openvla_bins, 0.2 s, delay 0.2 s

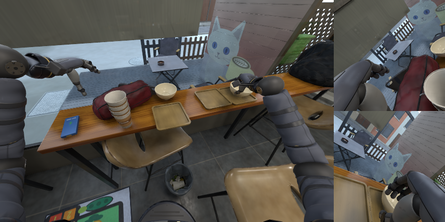R 384 -126 617, 8 32 94, 14 -94 31, 34, tips 15 23 124, 21 71 126, 4 72 125, -13 72 122, -28 74 109. L -320 -124 466, 7 40 91, -19 90 -38, 96, tips 15 12 123, 21 -104 125, 4 -107 126, -13 -106 122, -28 -104 102. Base. Head 0 45. Camera 1494, 0 -71 -71

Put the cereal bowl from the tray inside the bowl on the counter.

155 121 146 131 142 140 90 128 128 128 128 128 128 128 128 128 128 128 128 128 128 128 128 128 128 128 128 128 255 128 128 128 128 128 128 128 128 128 128 128 128 128 128 128 128 128 128 128 128
